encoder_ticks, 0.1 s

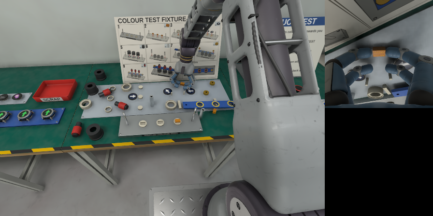R joints -2 49 89 5 50 111, 882 43 3, -14 6 -99, -38 -92 0, 23, tips 18 -19 131, 18 20 131, -18 20 131, -18 -20 131. Torso joints 384. Base. Head -4 51. Camera 298 185 546, 63 -4 -78, -7 -100 0
2020,2608,3064,2106,2612,3315,23,18,-19,131,18,20,131,-18,20,131,-18,-20,131,384,0,0,2048,2005,2626

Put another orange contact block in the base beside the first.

2020,2608,3064,2106,2612,3315,17,18,-18,131,18,15,131,-18,15,131,-18,-15,131,384,0,0,2048,2005,2626
